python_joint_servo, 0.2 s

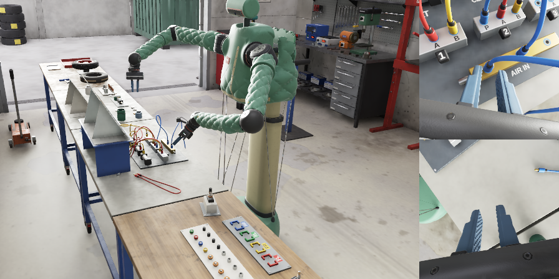R joints 99 77 -112 117 96 -60 -32, 656 -413 1095, 12 31 -94, 93 -36 0, 21. L joints 57 51 -101 129 12 -54 65, 563 80 895, 52 -38 -76, -59 -81 0, 21. Torso joints 847. Base. Camera 1396 2229 1866, -41 -83 -38, -90 43 2
right.servo_j([1.737, 1.341, -1.960, 2.046, 1.671, -1.056, -0.556])
right.gripper.move(0.021)
left.servo_j([1.002, 0.888, -1.761, 2.258, 0.216, -0.946, 1.143])
left.gripper.move(0.021)
torso.move(0.847)
base.move(0.000, 0.000, 0.000)

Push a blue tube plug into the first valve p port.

left.servo_j([1.008, 0.930, -1.748, 2.346, 0.224, -1.012, 1.151])
